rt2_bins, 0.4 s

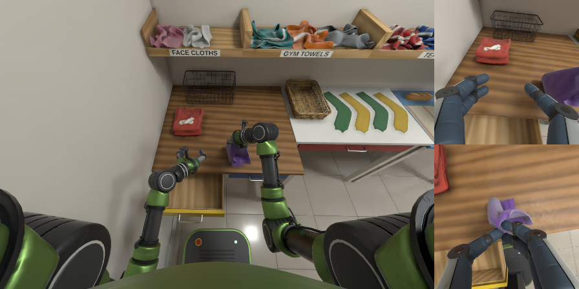R 542 -105 953, 33 -1 -94, -11 -99 -2, 0, tips 0 -15 142, 12 -1 146, -12 -3 144. L 490 115 971, 84 -2 -54, -2 -100 0, 60, tips 0 39 146, 12 -38 147, -12 -38 147. Base. Head 0 57. Camera 102 0 1639, 54 0 -84, 0 -100 0

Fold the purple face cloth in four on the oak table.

0 143 132 171 125 105 134 255 128 128 128 128 128 128 128 128 128 128 128 128 128 128 128 133 128 128 128 128 128 128 128 128 128 128 128 128 128 128
